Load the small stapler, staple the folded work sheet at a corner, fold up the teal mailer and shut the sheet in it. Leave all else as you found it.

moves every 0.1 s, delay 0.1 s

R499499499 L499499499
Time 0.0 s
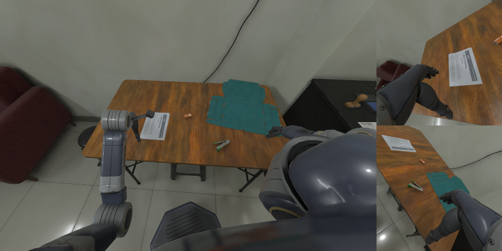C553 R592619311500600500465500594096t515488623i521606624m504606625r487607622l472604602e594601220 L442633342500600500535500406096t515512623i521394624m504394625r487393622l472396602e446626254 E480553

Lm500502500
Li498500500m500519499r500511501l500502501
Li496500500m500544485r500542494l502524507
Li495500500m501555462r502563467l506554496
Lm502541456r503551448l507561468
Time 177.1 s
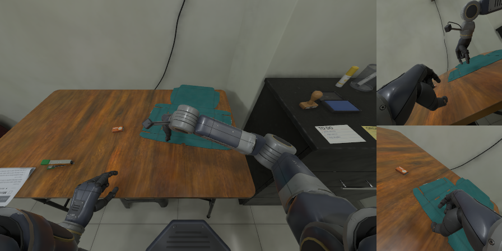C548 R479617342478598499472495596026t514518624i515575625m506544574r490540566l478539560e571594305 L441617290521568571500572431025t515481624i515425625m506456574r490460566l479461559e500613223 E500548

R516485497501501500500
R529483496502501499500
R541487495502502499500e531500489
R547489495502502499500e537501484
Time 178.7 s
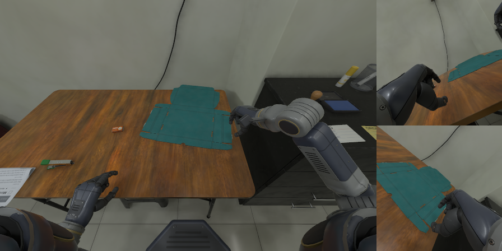C548 R550599335485598512481485597026t514518624i515575625m506544574r490540566l478539560e615597266 L441617290521568571500572431025t515481624i515425625m506456574r490460566l479461559e500613223 E500548

R545490495501502498500
R540491495502501499500
R533493495502501499500e504499478
R520495497
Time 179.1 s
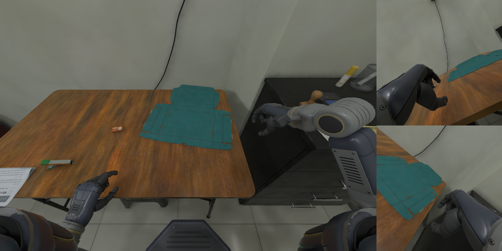C548 R572594333487598515484483597026t514518624i515575625m506544574r490540566l478539560e619598250 L441617291521568570500572431025t515481624i515425625m506456574r490460566l479461559e500613223 E500548

hold
R500499499
hold
hold
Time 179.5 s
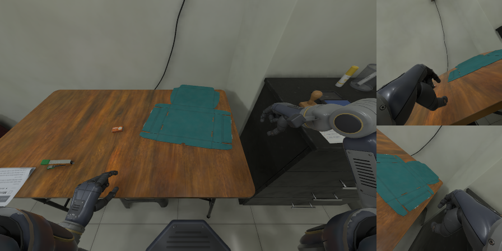C548 R576594333488598516484483597026t514518624i515575625m506544574r490540566l478539560e619598249 L441617291521568570500572431025t515481624i515425625m506456574r490460566l479461559e500613223 E500548

hold
hold
R497499499
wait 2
L499488499
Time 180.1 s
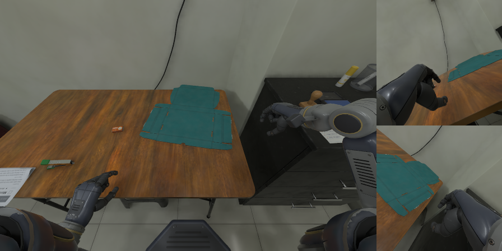C548 R575594333488598516484483597026t514518624i515575625m506544574r490540566l478539560e619598250 L441617291521568570500572431025t515481624i515425625m506456574r490460566l479461559e500613223 E500548

L499475499
L499471499
L499475499
L500485500
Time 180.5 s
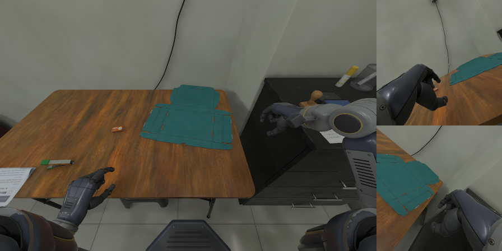C548 R575594333488598516484483597026t514518624i515575625m506544574r490540566l478539560e619598250 L441609290521568570500572431025t515481624i515425625m506456574r490460566l479461559e497615223 E500548

hold
hold
hold
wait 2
L498500498
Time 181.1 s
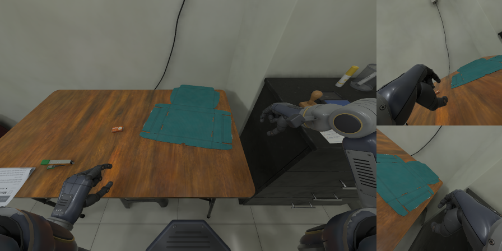C548 R575594333488598516484483597026t514518624i515575625m506544574r490540566l478539560e619598250 L441605291521568570500572431025t515481624i515425625m506456574r490460566l479461559e496616224 E500548

L497500498
L498500499
hold
hold
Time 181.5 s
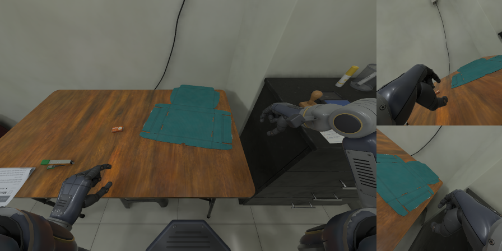C548 R575594333488598516484483597026t514518624i515575625m506544574r490540566l478539560e619598250 L440605290521568570500572431025t515481624i515425625m506456574r490460566l479461559e495616224 E500548

hold
L497499501501500498500
L495497505503499496500
L492496509504498493500
L490494513506498490500
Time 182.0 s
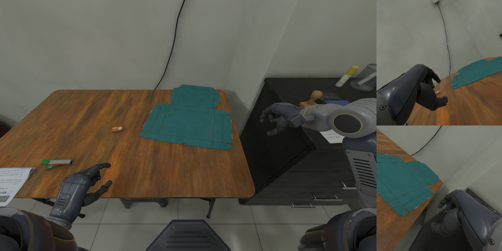C548 R575594333488598516484483597026t514518624i515575625m506544574r490540566l478539560e619598250 L439604292523565573503574433025t515481624i515425625m506456574r490460566l479461559e494618224 E500548

L488492518507498487500
L487491522508499484500
L486490527508499481500
L488492532506500478500
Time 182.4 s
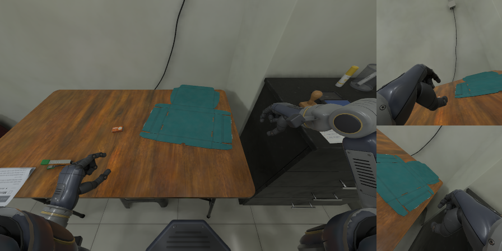C548 R575594333488598516484483597026t514518624i515575625m506544574r490540566l478539560e619598250 L435600302534550579521578441025t515481624i515425625m506456574r490460566l479461559e486623224 E500548

L495499532501502481500e478509494
L502506524496502489500e481505488
L507511516493502496500e485502485
L508514511491501500500e486501484
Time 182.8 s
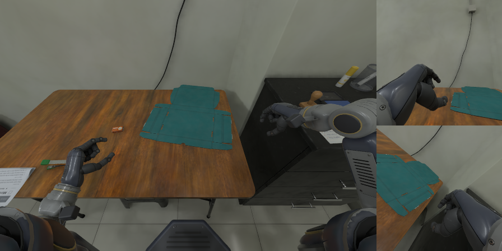C548 R575594333488598516484483597026t514518624i515575625m506544574r490540566l478539560e619598249 L434600314547542577537570439025t515481624i515425625m506456574r490460566l479461559e477626220 E500548

L508515509490501502500e486500483
L509514507491501504500e484499483
L508513506492501506500e483499484
L507512505492501507500e481499485
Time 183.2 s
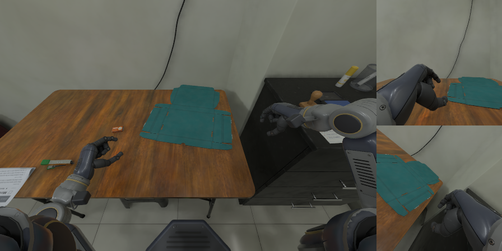C548 R575594333488598516484483597026t514518624i515575625m506544574r490540566l478539560e619598249 L438606318547553571534563430025t515481624i515425625m506456574r490460566l479461559e472626215 E500548

L507511505493501508500e480499486
L506509505495501509500e479499487
L506506505496501509500e478499489
L506502505497501510500e478499491
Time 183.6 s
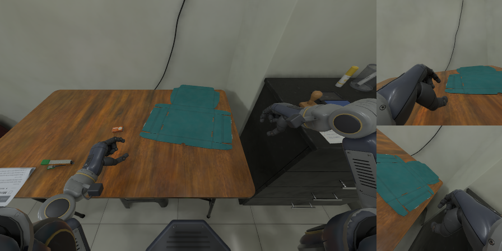C548 R575594333488598516484483597026t514518624i515575625m506544574r490540566l478539560e619598249 L441612321540566563524559423025t515481624i515425625m506456574r490460566l479461559e460626208 E500548

L505500505499501510500e477500493
L505498506501501510500e478500495
L506496506501501509500e478499497
L506494505502501509500e479499498
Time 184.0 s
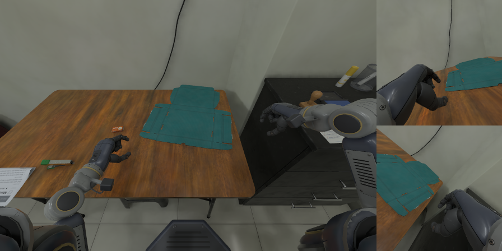C548 R575594333488598516484483597026t514518624i515575625m506544574r490540566l478539560e619598250 L443613323532572561514560421025t515481624i515425625m506456574r490460566l479461559e453625206 E500548

L507493505503502508500e480499500
L507492505504502507500e482500501
L507491505504502507500e484499502
L506492504504502506500e485499502
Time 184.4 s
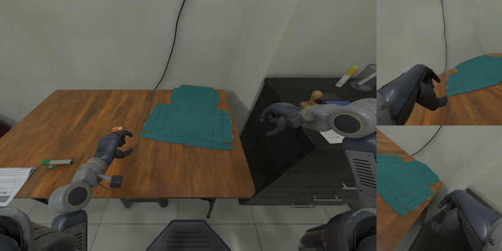C548 R575594333488598516484483597026t514518624i515575625m506544574r490540566l478539560e619598249 L446610326524573563505564424025t515481624i515425625m506456574r490460566l479461559e444625206 E500548

L506492503504502505500e487499502
L505493502503501504500e490500502
L504493502503501503500e492500503
L503495501503501502500e494500502
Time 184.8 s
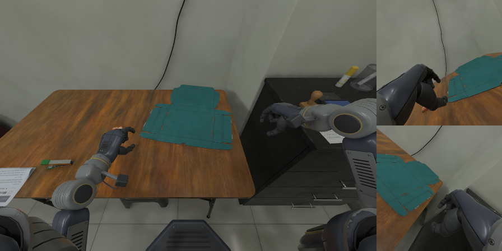C548 R575594333488598516484483597026t514518624i515575625m506544574r490540566l478539560e619598249 L449606328520572567497569427025t515481624i515425625m506456574r490460566l479461559e438625208 E500548

L502497500e496500501
L501498500e498500501
hold
hold
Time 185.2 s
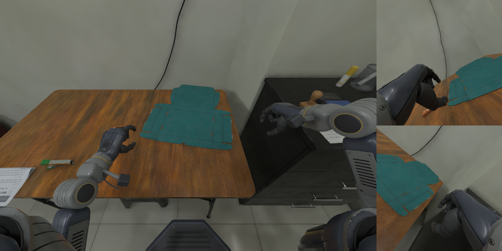C548 R575593333488598516484483597026t514518624i515575625m506544574r490540566l478539560e619598250 L450605329519571568495570429025t515481624i515425625m506456574r490460566l479461559e436625208 E500548

hold
L503500513500500501500
L507501529
L509501540499501501500
L510501545499501502500
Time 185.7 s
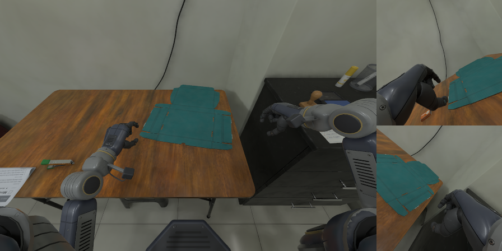C548 R575594333488598516484483597026t514518624i515575625m506544574r490540566l478539560e619598250 L452605338519571568494570429025t515481624i515425625m506456574r490460566l479461559e444632224 E500548

L511500547500501502500
L511500547500501502500
L511500547499501502500
L511500547499500502500
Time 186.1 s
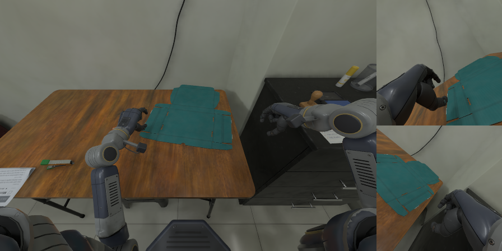C548 R575594332488598516484483597026t514518624i515575625m506544574r490540566l478539560e619598249 L457606356518572567491569428025t515481624i515425625m506456574r490460566l479461559e456634244 E500548

L511501548500500502500
L511501548500501502500
L510500547500501502500
L510501547500500502500e515480538
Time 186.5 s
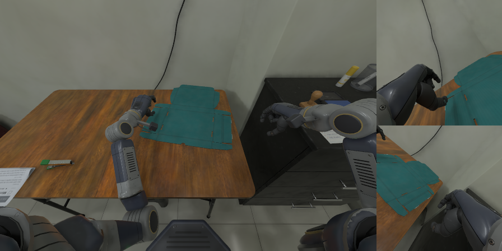C548 R575594332488598516484483597026t514518624i515575625m506544574r490540566l478539560e619598249 L463606381517574565487567427025t515481624i515425625m506456574r490460566l479461559e468626269 E500548

L510501548500500502500
L510501548500500502500
L510502548500500502500
L510505546500500502500
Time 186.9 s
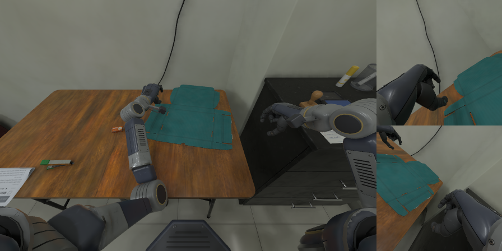C548 R575594332488598516484483597026t514518624i515575625m506544574r490540566l478539560e619598249 L468607402516575564485566426025t515481624i515425625m506456574r490460566l479461559e472616285 E500548

L507517538
L504529528500500501500
L500534515
L498531504
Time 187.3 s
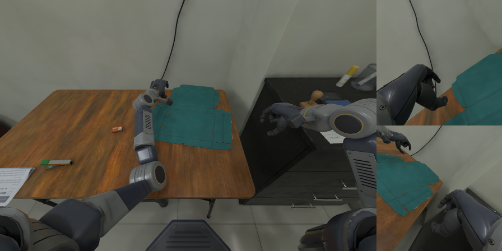C548 R575594332488598516484483597026t514518624i515575625m506544574r490540566l478539560e619598249 L472614417515576563483565426025t515481624i515425625m506456574r490460566l479461559e470610292 E500548

L497520498
hold
hold
hold
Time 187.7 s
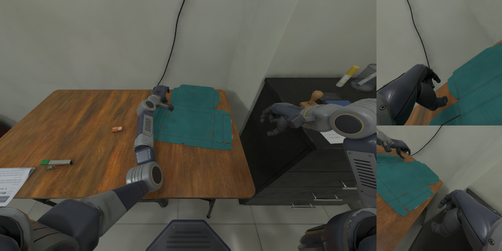C548 R575593332488598516484483597026t514518624i515575625m506544574r490540566l478539560e619598249 L472623418515576563483565426025t515481624i515425625m506456574r490460566l479461559e467612291 E500548

Lt505498501i500497500m500500501
Lt529484498i500483500m499499514r500501507l500501501
Lt549463486i504458491m497470546r498493532l499500516
Lt547444468i507443478m497417543r493453553l492480540
Lt520436456i509455477m499399514r491408533l482437537
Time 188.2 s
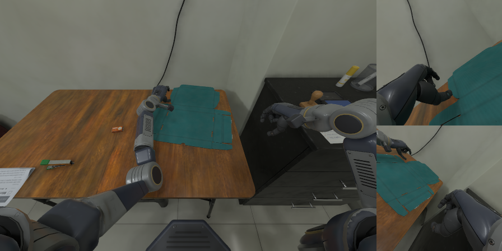C548 R575594332488598516484483597026t514518624i515575625m506544574r490540566l478539560e619598249 L472623418515576563483565426021t544467623i516407624m505454594r491461577l479462563e467612291 E500548

Lt493447461i508475483m501424486r492409502l481423513
Lt489472477i505491492m501468482r499444482l487438486
Lt493492495i501500501m500493494l496473484
Lt499508507i494522517m499521512r502505504l499493494
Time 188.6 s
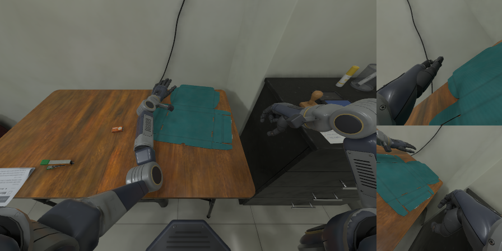C548 R575594332488598516484483597026t514518624i515575625m506544574r490540566l478539560e619598249 L472623418515576563483565426027t562399575i526361601m504353609r481365606l460387595e467612291 E500548

Lt493522514i491555528m500568515r503543517l502518512
Lt481534512i492579521m501597483r506586498l511562511
Lt469543502i498569506m502577455r506585461l517578481
Lt471536494m501536454r504552451l514557459
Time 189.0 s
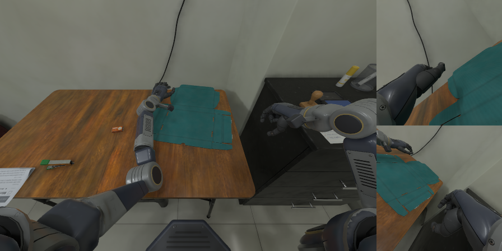C548 R575594332488598516484483597026t514518624i515575625m506544574r490540566l478539560e619598249 L472623418515576563483565426000t548424589i516426629m505438611r487429615l466422604e467612291 E500548

Lt481523493i501516496r502515467l509520462
Li500503499m501501493l503502483
Li500502500r500501494
Rt505502501i500504500m500500501 Lt497503498r500499495
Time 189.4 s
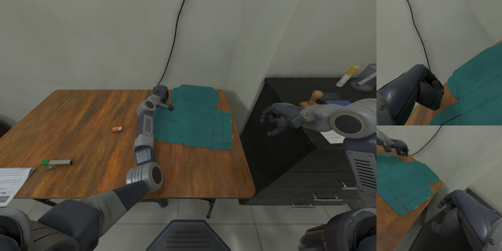C548 R575594332488598516484483597026t514518624i515575625m506544574r490540566l478539560e619598249 L472623418515576563483565426000t524454582i517452624m506456575r490460571l477461561e467612291 E500548

Rt528515499i500519499m499502517r500499505l500500501 Lt497502499i500501500r500499496
Rt549537487i503545490m498527545r498509535l500500516
Rt548556469i508554480m498579544r494552554l493522540
Rt522565456i510542478m499599515r492596531l483565536
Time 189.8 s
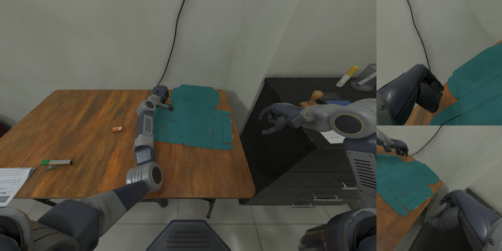C548 R575594332488598516484483597026t554540619i516607621m505555609r490541588l479538569e619598249 L472623418515576563483565426000t521456580i517452625m506456575r490459566l477461560e467612291 E500548

Rt494553461i509525481m500582482r495589501l479577512
Rt485530478i505511489r498555477l487560487
Rt491509495i501502499m500511490r500519485l497524485
Rt497494506i494478518m500480513r500498501l500505495
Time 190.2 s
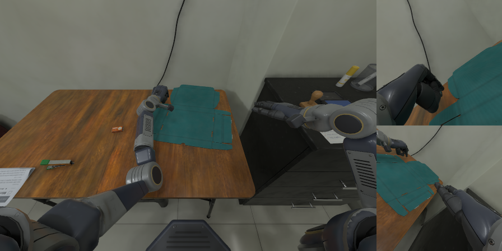C548 R575594332488598516484483597030t560601575i526642599m504652604r483639603l459617591e619598249 L472623418515576563483565426000t521456580i517452625m506456575r490460566l477461560e467612291 E500548

Rt494479512i490445529m499432520r502452520l502480512
Rt481466511i492420523m501401489r506409500l511439510
Rt467458501i497429507m502420459r507412462l517424481
Rt466458497i501458497m503460452r505449451l514444462
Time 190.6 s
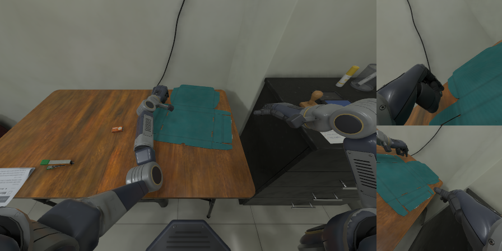C548 R575594332488598516484483597000t558588586i517591628m504583623r485591620l463594602e619598249 L472623418515576563483565426000t521456580i517452625m506456575r490460566l477461560e467612291 E500548

Rt468458496i501483497l509481464
Rt470458492i500492498l504497485
Rt473459491i499493498r500500494l501499494
R496502506501501500500t474460491r500500495l500500496
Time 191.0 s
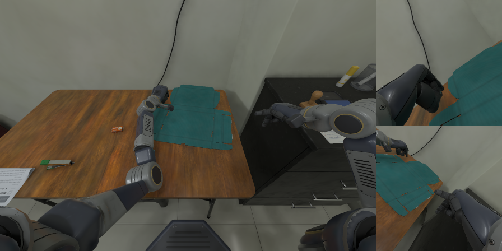C548 R575594332488598516484483597000t552587590i516557627m507544575r490540571l478539563e619598249 L472623418515576563483565426000t521456580i517452625m506456575r490460566l477461560e467612291 E500548

R491507518504501500500i498492498 L500498499
R487513530507501500500t486457484 L500497500
R484516538509501500500t490468495i498497499 L499496500
R482517541510501499500t495489498i497502500e486514517 L499496499
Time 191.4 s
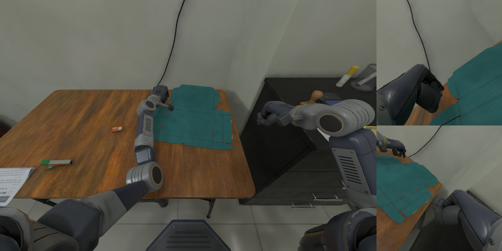C548 R571598343488597523485476596000t531554582i518546624m507543575r490540566l478539560e615603255 L472622418515576563483565426000t521456580i517452625m506456575r490460566l477461560e468612291 E500548

R482517542510501499500t496493500e485513517 L499496499
R482517542511502500500t497495499e482514518 L499497499
R481518543511502500500t498496499i498499500e481514518 L499497499
R481518543511501500500i499497499e480512518
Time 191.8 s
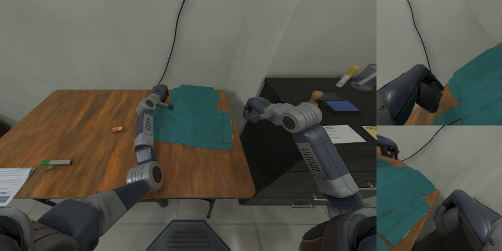C548 R564606362489592537487462592000t527545581i517549625m507543575r490540566l478539560e608608263 L472621418515576563483565426000t521456580i517452625m506456575r490460566l477461560e468611291 E500548

R482518543511501500500t498499500i499498499e479511518 L500500499
R482518543511502500500t498500500i499500500e478510519 L500503498
R482518543511502500500t497500500i499500500 L499503498
R482518542510501500500t497501500i499501500 L499502499
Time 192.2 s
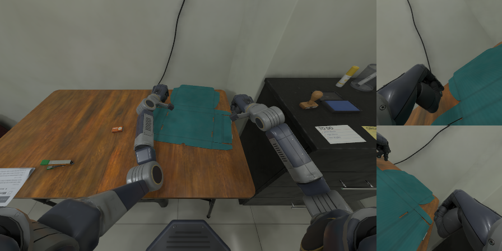C548 R556614382490586550489449585000t524543580i517548625m507543575r490540566l478539560e599612271 L472622418515576563483565426000t521456580i517452625m506456575r490460566l477461560e468612291 E500548

R483517542510501500500
R484515538510502500500 L500501499
R486513531509502500500t499500500i500500501 L500501499
R491509521506501500500 L499501499
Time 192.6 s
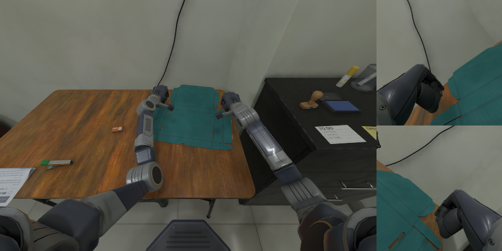C548 R549621399491579561490439578000t522544580i517548624m507543575r490540566l478539560e590614278 L472623418515576563483565426000t521456580i517452625m506456575r490460566l477461560e468612291 E500548

R497503509i500499500
hold
hold
hold
